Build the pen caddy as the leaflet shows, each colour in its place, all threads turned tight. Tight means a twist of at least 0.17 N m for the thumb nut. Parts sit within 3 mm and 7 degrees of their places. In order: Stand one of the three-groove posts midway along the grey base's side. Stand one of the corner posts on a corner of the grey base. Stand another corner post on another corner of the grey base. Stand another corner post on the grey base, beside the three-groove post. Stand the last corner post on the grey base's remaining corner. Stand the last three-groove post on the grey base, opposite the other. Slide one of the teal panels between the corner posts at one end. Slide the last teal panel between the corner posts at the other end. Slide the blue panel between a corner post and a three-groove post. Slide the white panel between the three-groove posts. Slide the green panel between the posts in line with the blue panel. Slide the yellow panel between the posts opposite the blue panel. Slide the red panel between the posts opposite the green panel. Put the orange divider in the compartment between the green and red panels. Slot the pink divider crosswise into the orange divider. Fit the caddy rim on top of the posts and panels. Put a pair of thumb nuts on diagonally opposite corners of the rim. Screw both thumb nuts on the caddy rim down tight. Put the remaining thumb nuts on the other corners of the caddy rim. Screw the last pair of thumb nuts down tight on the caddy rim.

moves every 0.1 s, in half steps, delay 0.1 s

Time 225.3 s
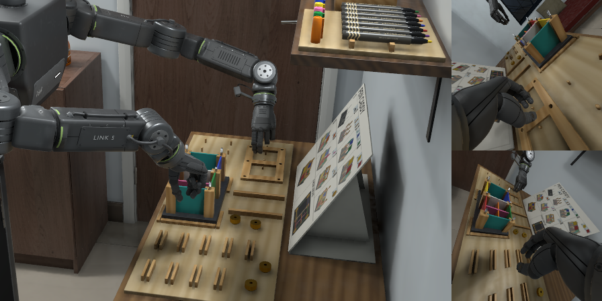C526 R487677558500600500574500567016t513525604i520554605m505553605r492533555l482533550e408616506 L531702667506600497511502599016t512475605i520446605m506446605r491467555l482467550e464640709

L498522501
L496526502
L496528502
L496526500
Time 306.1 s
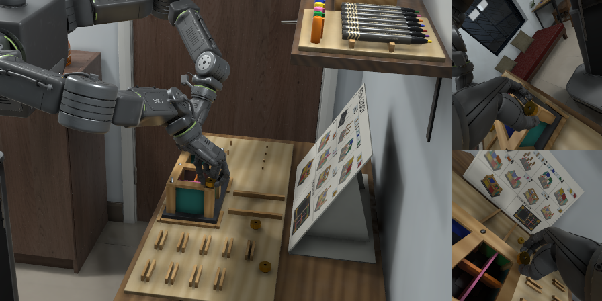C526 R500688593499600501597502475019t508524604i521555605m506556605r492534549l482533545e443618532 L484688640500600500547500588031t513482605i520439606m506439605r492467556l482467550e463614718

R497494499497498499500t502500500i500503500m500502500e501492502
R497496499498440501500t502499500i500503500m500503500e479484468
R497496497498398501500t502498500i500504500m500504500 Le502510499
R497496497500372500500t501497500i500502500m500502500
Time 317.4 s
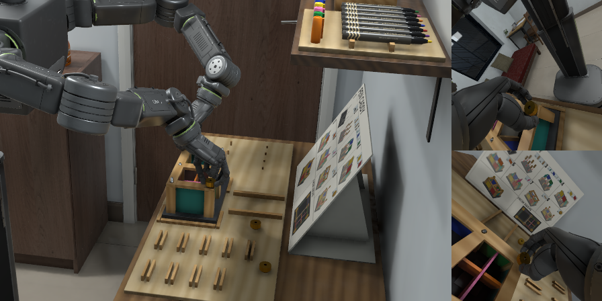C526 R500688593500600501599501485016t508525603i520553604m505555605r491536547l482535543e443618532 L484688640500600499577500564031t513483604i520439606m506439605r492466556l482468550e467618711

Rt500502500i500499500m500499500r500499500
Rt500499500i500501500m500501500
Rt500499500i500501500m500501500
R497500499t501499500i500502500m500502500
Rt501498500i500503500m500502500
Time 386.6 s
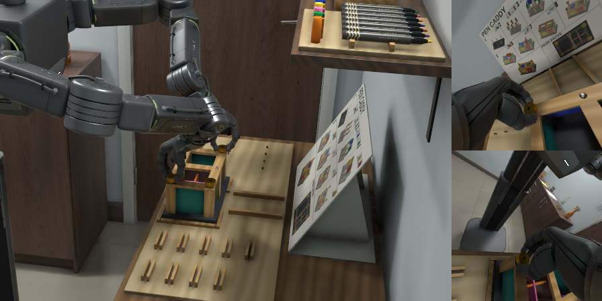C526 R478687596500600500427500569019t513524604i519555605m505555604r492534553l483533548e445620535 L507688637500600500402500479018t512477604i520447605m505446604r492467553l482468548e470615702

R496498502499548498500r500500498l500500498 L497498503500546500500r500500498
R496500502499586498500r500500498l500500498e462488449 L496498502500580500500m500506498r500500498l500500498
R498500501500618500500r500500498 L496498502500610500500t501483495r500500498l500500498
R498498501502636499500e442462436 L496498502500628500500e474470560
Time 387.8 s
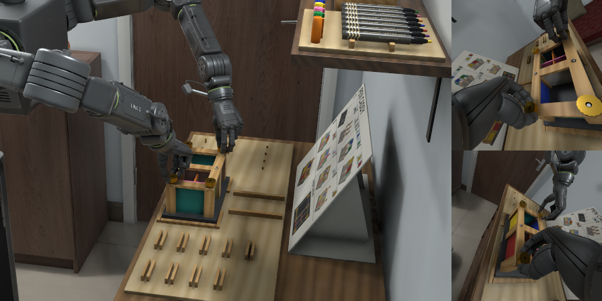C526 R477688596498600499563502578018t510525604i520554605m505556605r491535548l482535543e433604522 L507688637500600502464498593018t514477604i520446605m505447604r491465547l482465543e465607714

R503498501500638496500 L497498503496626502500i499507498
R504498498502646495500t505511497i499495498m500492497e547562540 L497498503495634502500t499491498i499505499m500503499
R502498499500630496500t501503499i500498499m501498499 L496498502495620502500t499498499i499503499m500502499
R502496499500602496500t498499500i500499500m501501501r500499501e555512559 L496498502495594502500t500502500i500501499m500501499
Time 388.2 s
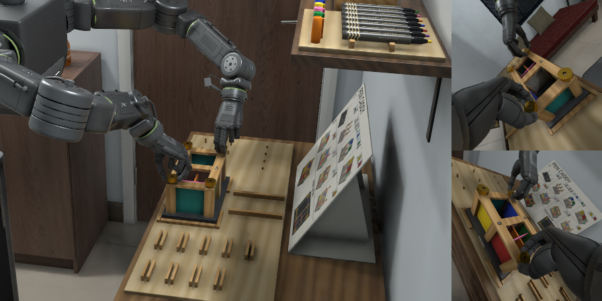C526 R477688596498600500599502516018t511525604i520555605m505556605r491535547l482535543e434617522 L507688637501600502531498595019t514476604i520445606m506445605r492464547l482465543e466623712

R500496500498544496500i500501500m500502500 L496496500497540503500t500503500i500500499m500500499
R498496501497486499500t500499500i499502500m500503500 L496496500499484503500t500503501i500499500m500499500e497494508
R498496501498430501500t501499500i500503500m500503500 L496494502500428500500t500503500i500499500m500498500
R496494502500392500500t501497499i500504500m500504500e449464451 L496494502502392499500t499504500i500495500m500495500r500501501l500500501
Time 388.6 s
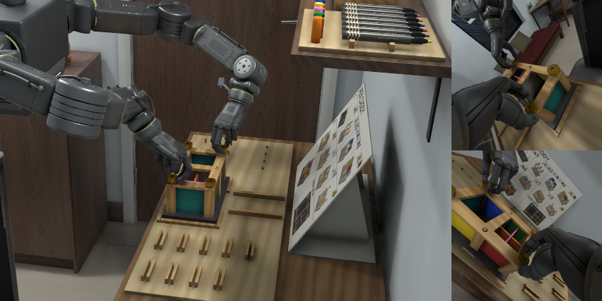C526 R478687596499600500600501495023t508522604i520557605m506559605r492534548l482535543e440618528 L507687637500600500548500588023t514479605i520443605m506444605r492464547l482465543e469627705

R496496500500376500500m500502500 L496494502500376500500r500501503l500501501
R497496499502372499500t501497500r500500501l500500501 L497496499497374499500t499502500i499496500m500497500r500501506l500501503
R499496498502386499500t502498500i500501500r500500503l500499503e492422506 L497496497496390500500t499501500i499499500r500501505l501502504e490418522
R502494499504408498500t502498501r500499503 L495496498496412500500l501501505e496426502
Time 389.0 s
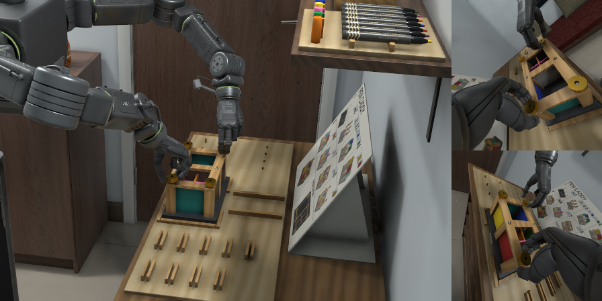C526 R477688596498600498581503558029t510519604i520560605m506561605r492534548l482535543e433611521 L507687638501600503483497598031t514483604i520438605m506439605r492466551l482466545e465619716

R504494498503428497500t502499500i500501500r500499505l500499504e522418545 L493496499496430500500r500500502
R505494498503440497500r500500504e516452530 L494496501496438500500r500500502l500500502
R506496499501444497500t501500500l500500502 L496498500497442499500l500500502
R503498501501428497500r500500502l500500501 L495498498500426500500r500500502
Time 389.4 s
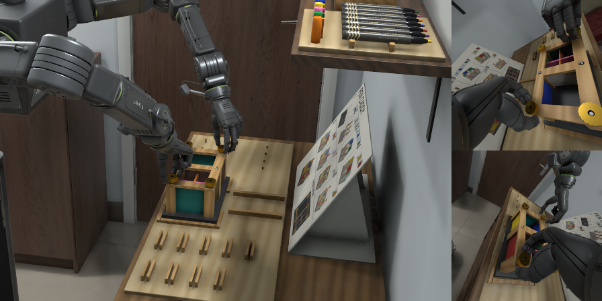C526 R477687596499600499550502587031t512518604i520561605m506561605r492534554l482533548e434599525 L506687637500600501445499583031t513483604i520438605m506439605r492466554l482467549e464609716

R498498501502402499500l500500501 L498498496500402500500
R496498500503376501500r500500501 L501498497499378498500e516538473
R494498501505362502500l501500502 L504498498498364496500
R495498504505366502500t501504500i500496500m500495500 L502498499498370495500t499495500i500505500m500504501e531520422
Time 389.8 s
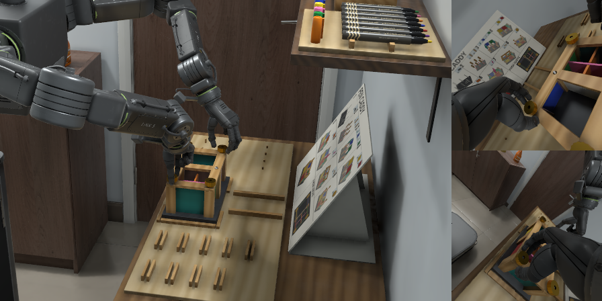C526 R478687595500600497497503600031t512518604i520561605m506561605r492534555l482533549e435612523 L506687637498600502409498542031t513483604i520438605m506439605r492466556l482467550e465613715

R495498504504388500500 L500500500500390496500
R497500503503430501500m500495500 Li500505500m500505500
R496500502502484499500t500503500i500496500m500496500 L496500502501488497500t501500500m500502500e505496482
R496500502500536500500t500503500 L496498502500544500500t501495499m500502499r500500499l500500499
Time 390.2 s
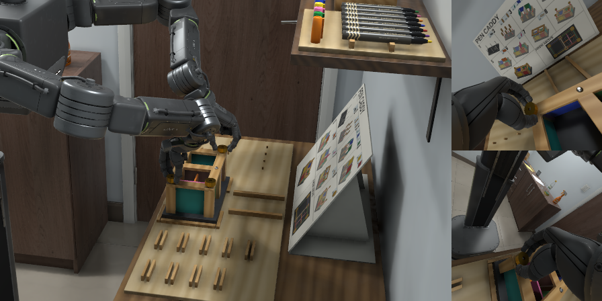C526 R478687596500600500444500583023t513521604i520557605m506556605r492534555l482533550e442619530 L507687637500600500401500489023t512479604i520444605m506444605r492466556l482467550e469615705

R496500500499580498500e465484457 L498498501500592500500t501489497i500504499m499504498r500500497l500500498
R497500499498606501500t501504499i499499500m500497499l500500499 L496498502500622500500t502483495i499506498m499507497
R498498501500620500500t502511497i499496499m499494498r500500498l500500498e456452456 L496500502500638500500i499507498l501500498e476468553
R498498501502616499500t503517495i499494498m499491496 L497498503498634501500t500484496i499508498m500508498r500500498l501500498
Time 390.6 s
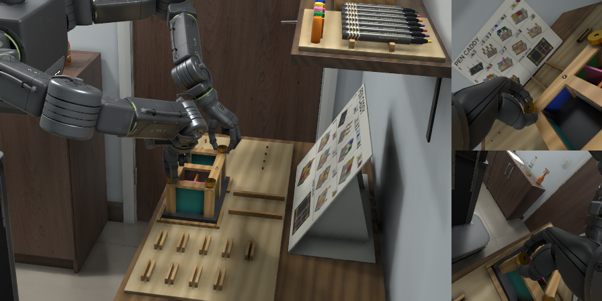C526 R477688596500600498483502599020t512522604i520556605m506555605r492534555l482533550e437617525 L506688637499600501407499537019t515476604i519444605m505445604r492466553l482467548e467613711

R498496501504602498500i499493498r500500497l500500498 L499498503497616499500t498486496r500500498
R498496501504586498500t504516496i499492498m500490497l501500498 L503496501495596498500t497488496i499510497m501509497r500500498l500500498e496480502
R495496502503576501500t505512497i499493498m500492498r500500498e502440514 L504496498497586497500t496488496m501510496r500500498l500500498e498540514
R491496504503578501500t506510498m500495499r500500498l500500498e489504490 L502496499497592497500e496592521
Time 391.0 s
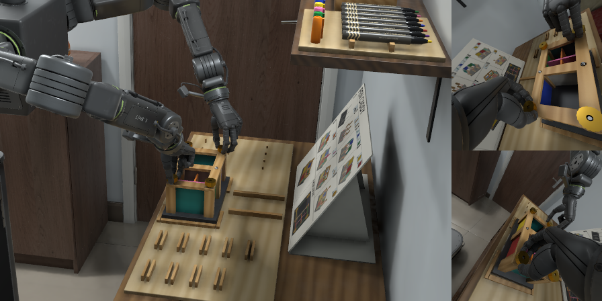C526 R478688595500600498534502594017t510525603i520555605m505553604r492534552l482533547e434606523 L506688637499600502443497582017t516474604i520444605m504445605r492466551l483467547e465606714

R491498504503586501500r500500498l500500498 L498496501497602499500t495489497i499508498m500505498r500500498l500500498
R496496502502590499500t506506499i499497500m500496499r500500499l500500499 L496496500496614500500t494485495i499509497r500499498
R500494500502586495500t503501500i500501501m500499500r500500501l500500501 L494494501496628502500l500499499
R502494499500568496500t501500499i500502500m500499499 L491496500495628502500t499493498i500506499m500501500e527552420
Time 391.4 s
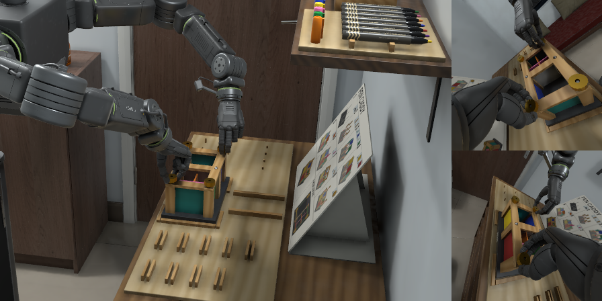C526 R477688596498600499575502566018t508523604i521554605m506555606r492533550l482533545e431609520 L507688637501600503502497600016t514475604i520443605m504448604r492466548l482467544e465620716

R500496500501544497500t501500500i500503500m500500499 L491496500495612502500t502501500i500502500m501500500r500501501l500500501e528532412
Rt502499500i500503500m500502500 L489496500496574502500t504503501i500501500m501497501r500501501
Rt501499500i500504500m500503500 L490494502498520501500t503503501i500499500m500498500
Rt503496500i500504500m500507500r500500501l500500501 L493494503502466499500t501502500i500498500m500498500
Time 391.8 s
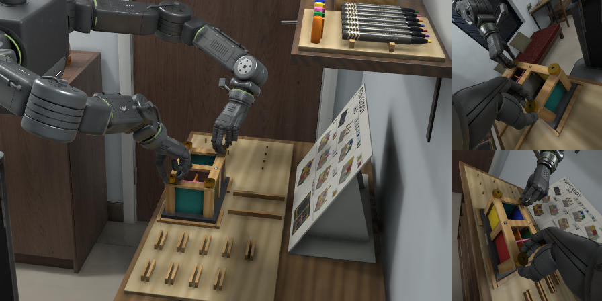C526 R478687596499600500589501546022t508521604i521557605m505555605r492533552l482533547e431615519 L507688637500600499554501584021t515477604i520442606m505446605r492466549l482467545e469627705

Rt504495500r500500502 L498496505502418499500t501502500i500497500m500498500e480480562
Rt504496500r500500503l500500501 L499496503502388499500t501503499m500497499
Rt502499500r500500502l500500501 L499496503499374498500m500498499
Rt501500501i499501500l500500501 L498496501499374498500m500499499e483424541
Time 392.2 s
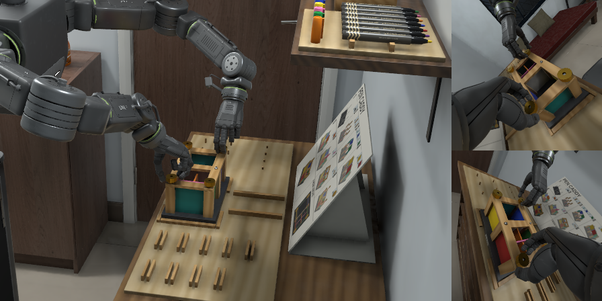C526 R477687596499600500589501545031t512517604i521561605m506561605r492533554l482533548e431616519 L507687637500600502523498597026t516480604i520440606m505442605r492466549l482467545e466624712

Rr500500501l500500501 L495496498497382499500e489420520
Rl501499502 L492496497496392500500e495458509
L491498495496392500500e497506508
L497498497497382497500t497501501i500502500m501498502r500500503l500500503e502532499
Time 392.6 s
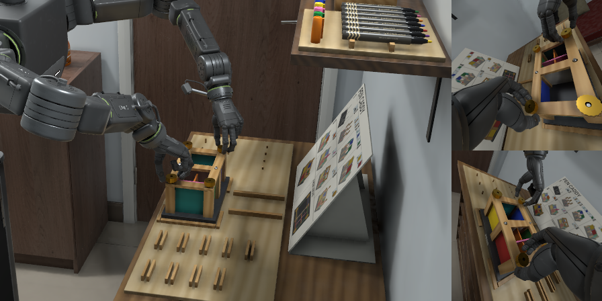C526 R477687596499600500589501545032t512517605i520562605m506562605r492533555l482533550e431616519 L506687638499600503450497587028t516481604i520439606m505441604r492466549l482467545e464613717

L502498499496384495500t497497501i500506500r500500506l500501505
L505496498497398493500i500506500m500498501
L504496498498426495500t499496500i500501500m500499500
L500498500498458496500t499495500
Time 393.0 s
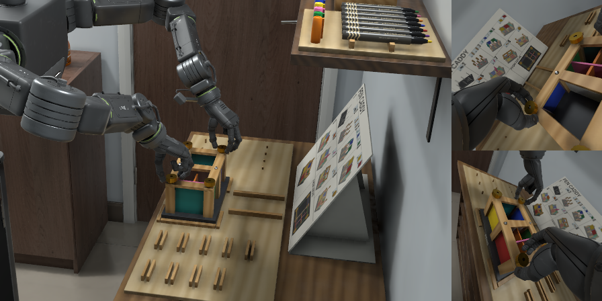C526 R478687596499600500589501545032t512517605i520562605m506562605r492533555l483532550e431616519 L506688637499600501410499543025t513479604i520443606m505439606r492467555l482468549e464618717

Lt500496499i500504499m500504499
L498498501t501489497i499508498m500507498r500499498l501499498
Lt502483495i499511497m500510497r500500497
hold
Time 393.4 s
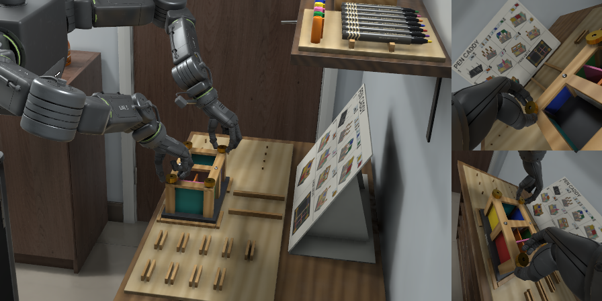C526 R477687596499600500589501545032t512517605i520562605m506562605r492533555l483532550e431616519 L506687637500600500405500531020t513477604i520445605m505444604r492466554l482467549e465620715

L499498498500506500500t502485495m500503499r500500498l500500498
L499498498500526500500t502484495r500500498
L498500496498552501500r500500498l500500498e492486517
L497500497499586503500r500500498l500500498
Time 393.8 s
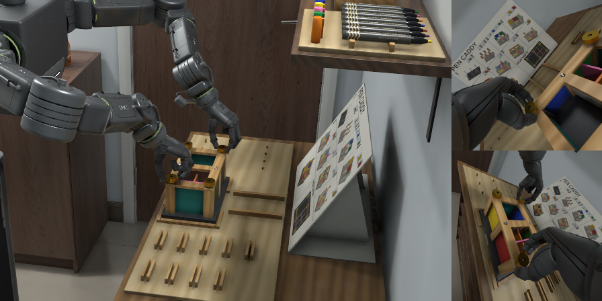C526 R477687596499600500589501545032t512517605i520562605m506562605r492533555l483532550e431616519 L506687637500600501408500538018t512477604i520445605m505446604r492466551l482467546e465620715

Re503500501 L495500498499610503500e493454510
L498498501500616500500t501485495m500503499r499500498l500499498
L502496499497610497500t499489497
Re501502502 L504496498496602495500t498491498i499508498e500550500
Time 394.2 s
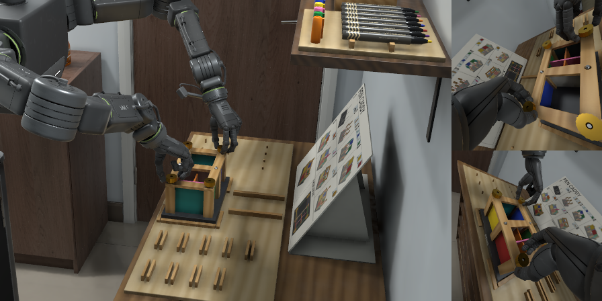C526 R478688596499600500589501545032t512517605i520562605m506562605r492533555l483532550e431616519 L506688637498600502444497583017t516474603i520445605m505444604r492466549l482466544e464614718

L504496498495594498500t497497499i499502499m500502499r501500500l500501500
L503496501496584500500t497500500i500498500m500498500r501500501l500501501
L501494502496558502500t495501499i500497500m500497500
L500494500496530502500t494502500i500497500m500497500
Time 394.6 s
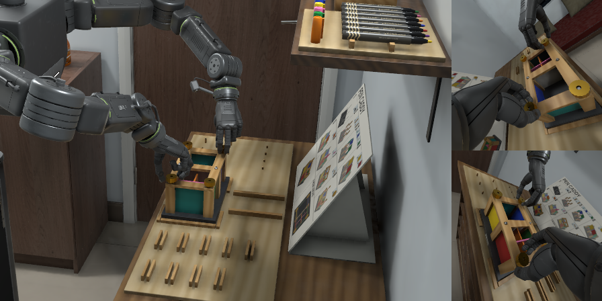C526 R477687596499600500589501545032t512517605i520562605m506562605r492533555l483532550e431616519 L506688637500600501491499600020t520476604i520444605m505444604r492466549l482467544e464622717

L497496499498508501500t497501500i500497500m500497500
L496500500500498500500t498502500i500497500m500497500
Li500497500m500499500
L496500500500496500500
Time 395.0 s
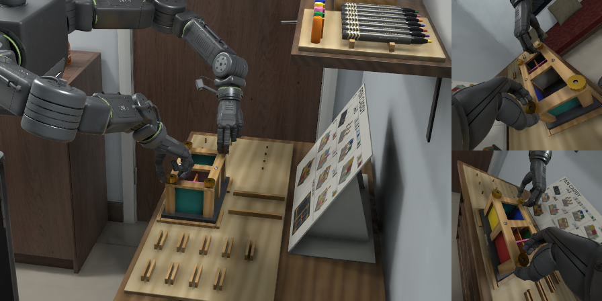C526 R478687596499600500589501545032t512517605i520562605m506562605r492533555l483532550e431616519 L507687637500600500498500600027t516480604i520441605m505440604r492466549l482467545e464624716

hold
L498500501t499501500i500499500m500500501r500500501l500500501
hold
Lr500500502
Lt499501500m500499500l501501502
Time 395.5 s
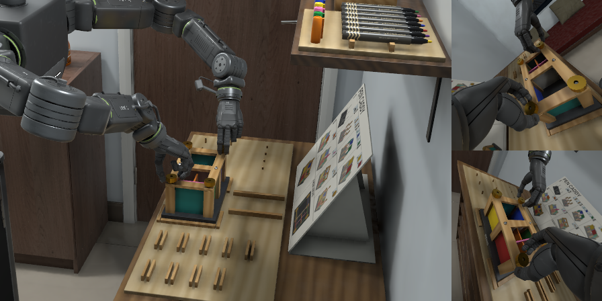C526 R478687596499600500589501545032t512517605i520562605m506562605r492533555l483532550e431616519 L507687637500600500496500600029t515481604i520439605m505440605r492466551l482467546e464624717

Lt498497500i500505500m500504500r499500505l501500505
L496500502
L496502502i500505500
Lt499497500i500504500m500503500
L497500499500506500500t500500501i500505500m500504500
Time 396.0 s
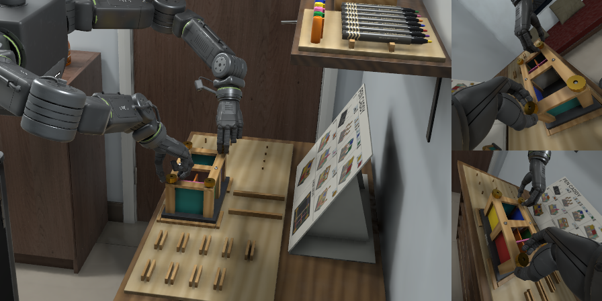C526 R478687596499600500589501545032t512517605i520562605m506562605r492533555l483532550e431616519 L507688637500600500496500600022t513479604i520443605m505444605r492466555l482467550e464624717

L497498499500516500500t500502501i499500500
L498498501500526500500t500496499i499503499m500501499
L498500501500532500500t501482495i498508498m500505498r500500498l500500498
L496500502500534500500t502477492i498512496m500509496
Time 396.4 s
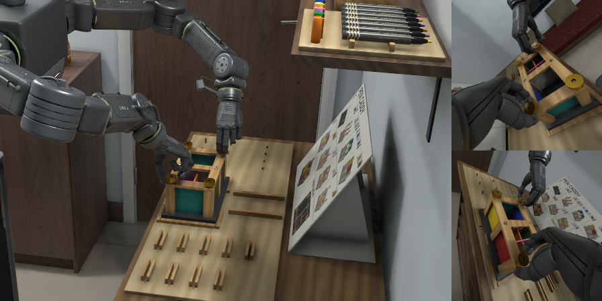C526 R477687596499600500589501545032t512517605i520562605m506562605r492533555l483532550e431616519 L507688637500600500504500600021t513479605i520445605m505446605r491466556l482467550e465625716

L498498501500534500500r500500497
L497498499500534500500t501478493i499514496m500511496l501500498
L497498499500536500500t500477491i499514495r500500498
L496498500500536500500t499476491i498515495m500511496r500500498l501500498e513502466
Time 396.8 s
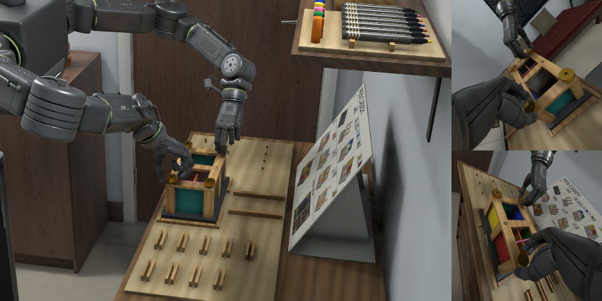C526 R478687596499600500589501545032t512517605i520562605m506562605r492533555l483532550e431616519 L507688637500600500522500597017t515476604i520445605m505447604r492466553l482467548e466628712

L496498502500536500500t499472488i497516494m499512495r500500498l500500498
L495498502500536500500t498470487i497517494m499512494r500500498l500500498
L495498502500536500500r500500498l500500498
L496498502500532500500t496471487i498518493r500499498
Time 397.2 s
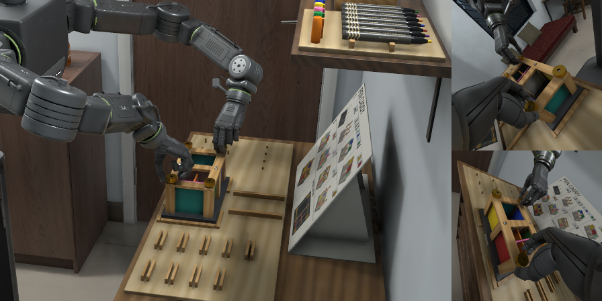C526 R478687596499600500589501545032t512517605i520562605m506562605r492533555l483532550e431616519 L507688637500600500541500591016t517476604i519446605m504449604r492467550l482467546e467628708

L496498502502526499500l500499498
L495498502502518499500t494472488m501510495r500499499
L496498502500494500500
Lt492472488r500499499l500499499
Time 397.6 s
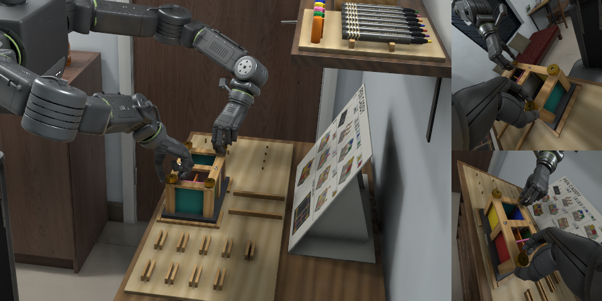C526 R478687596499600500589501545032t512517605i520562605m506562605r492533555l483532550e431616519 L507688637500600500555500584015t519475604i518445606m503449604r492466548l482466544e469629704

hold
Lt491472487i499518493
hold
Lt496484495i500510497m501506498
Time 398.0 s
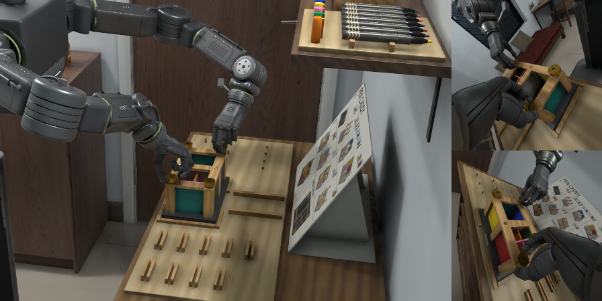C526 R478687596499600500589501545032t512517605i520562605m506562605r492533555l483532550e431616519 L507688637499600500550500586016t517476604i519445605m504449604r492465547l482465543e468629705

Lt500498500i499501500m500501500
Lt500501500i499499500m500499500
Lt500501500i499498500m500498500
Lt499501500i499498500m500498500
